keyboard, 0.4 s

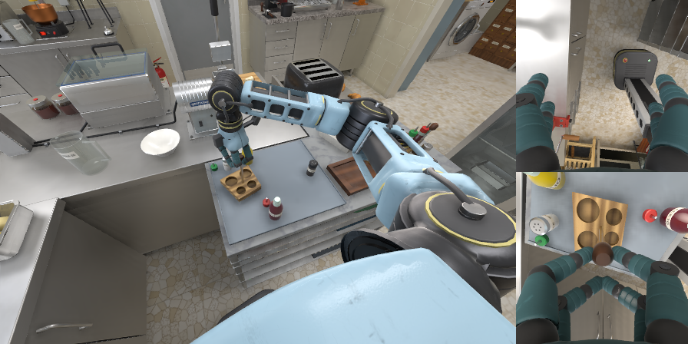R -66 435 381, 0 100 0, 64 0 -76, 15, tips 18 -14 129, 19 16 130, -19 5 125, -19 -5 125. L -463 256 9, 0 100 0, 87 0 50, 112, tips 19 66 131, 19 -66 131, -19 -66 131, -19 66 131. Base. Head -30 52. Camera 612, 0 79 61, 100 0 0

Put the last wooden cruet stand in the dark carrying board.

R> d55 r35 w8 e2 x14
